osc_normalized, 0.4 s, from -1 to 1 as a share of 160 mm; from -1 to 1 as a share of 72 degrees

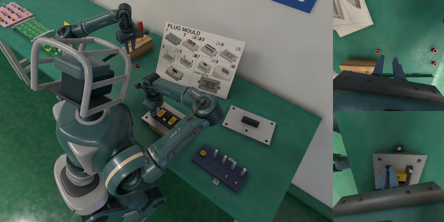R 304 59 61, 0 -1 -100, 86 51 0, 7. L 383 394 178, 3 0 -100, -100 -1 -3, 24. Base. Camera -48 -517 944, 37 49 -79, 82 -57 2

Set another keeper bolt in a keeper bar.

[-0.003, 0.001, -0.032, 0.000, 0.000, 0.000, 1.00, 0.000, 0.000, 0.000, 0.000, 0.000, 0.000, 0.57, 0.000, 0.000, 0.000]
